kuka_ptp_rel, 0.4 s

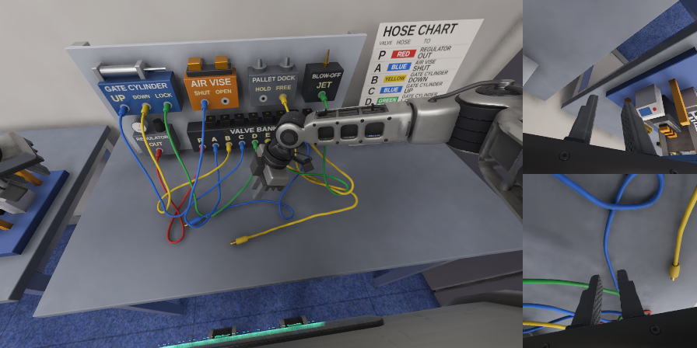R joints 78 31 -102 98 89 -55 -33, 410 -32 61, -5 37 -93, -99 -13 0, 20. L joints 83 86 -91 117 58 -72 72, 430 450 180, 41 29 -87, -57 82 0, 30. Torso joints 467. Base. Head -7 52. Camera 114 -10 513, 61 -7 -79, -12 -99 0

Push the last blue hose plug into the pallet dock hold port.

R: PTP_REL {A1 -3.89, A2 -3.91, A3 -1.00, A4 -4.49, A5 -2.89, A6 2.66, A7 0.25}
L: PTP_REL {A1 0.02, A2 0.01, A3 0.02, A4 0.11, A5 -0.04, A6 -0.09, A7 0.07}
